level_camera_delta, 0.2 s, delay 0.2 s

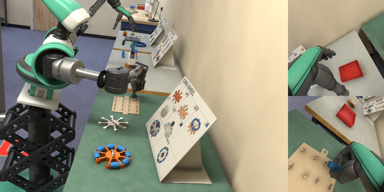R 24 628 1526, 0 100 0, -1 0 100, 8, tips 15 30 124, 16 61 125, 7 44 71, -10 40 63, -21 39 57. L -84 315 1813, 0 100 0, -98 0 -18, 96, tips 15 12 123, 21 -106 124, 4 -106 125, -13 -107 122, -28 -104 102. Base. Camera 663, 5 38 92, 99 -13 0

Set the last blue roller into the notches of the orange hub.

R488465414499509504492t501513496i502485495m500500495r500500495l500501496 L500500499 B500500500
